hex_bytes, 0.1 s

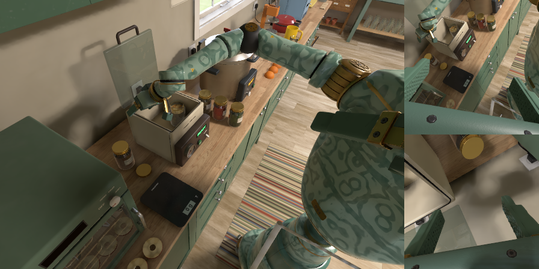R -206 526 601, -62 75 23, -60 -26 -76, 79. L 185 177 151, -15 60 78, 90 41 -15, 110. Camera 866, 2 74 68, 100 -3 0

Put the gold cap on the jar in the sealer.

8FB86A87784E80B70B395800800800800800800000
